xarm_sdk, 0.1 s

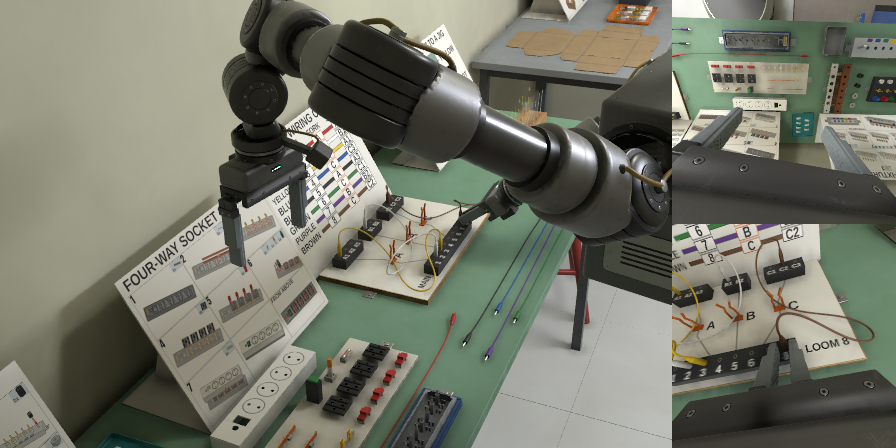R 600 -310 52, 75 16 -64, 20 -98 -1, 15. L 450 471 429, 0 0 -100, 0 100 0, 110. Base. Camera -252 1170 998, 56 -67 -49, -78 -62 -5
right.set_servo_cartesian([600.0, -309.9, 52.0, -179.5, -50.0, 11.3])
right.set_gripper_position(114)
left.set_servo_cartesian([449.8, 470.5, 429.4, 180.0, 0.0, -180.0])
left.set_gripper_position(850)
base.move(0.0, 0.0, 0.0)

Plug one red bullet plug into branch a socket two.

right.set_servo_cartesian([593.9, -311.9, 60.0, -179.5, -49.9, 11.3])
left.set_servo_cartesian([450.0, 470.3, 429.1, 180.0, 0.0, -180.0])
